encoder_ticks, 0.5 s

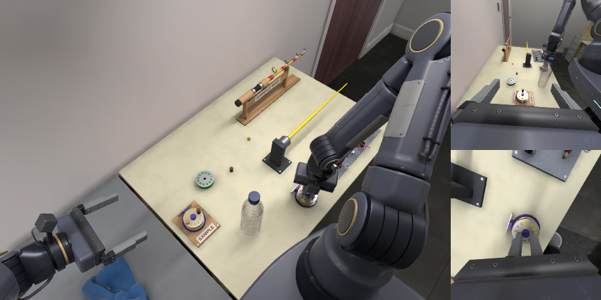R joints 64 40 21 134 72 -27 121, 235 -357 46, 0 0 -100, -90 -43 0, 15. L joints 7 41 -8 99 54 74 42, 456 86 277, -8 -93 -35, -100 8 2, 110. Torso joints 540. Base. Camera 122 108 882, 41 -40 -82, -73 -69 -2
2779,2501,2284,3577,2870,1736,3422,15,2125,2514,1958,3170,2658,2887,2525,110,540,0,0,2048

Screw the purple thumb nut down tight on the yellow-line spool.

2841,2524,2360,3571,2888,1686,3852,26,2125,2515,1958,3170,2658,2887,2525,110,540,0,0,2048
